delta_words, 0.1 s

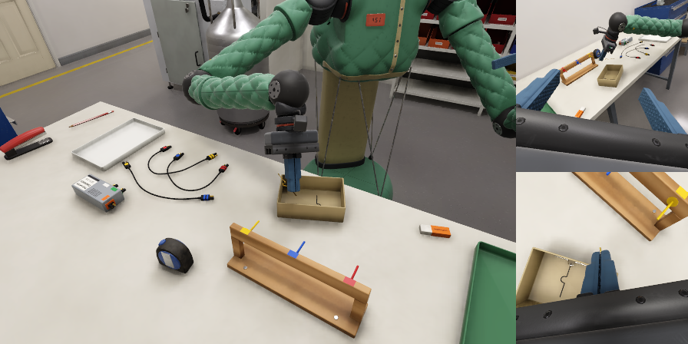R 55 464 526, 1 83 -56, -93 -20 -32, 1. L 554 266 676, -96 16 -24, -16 40 90, 110. Camera 577, -3 62 78, 100 5 0

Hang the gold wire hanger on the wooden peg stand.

R left 6 up 2 near 11 tipnear 4 ccw 5 tipleft 4 close 1 L right 0 tipaway 0
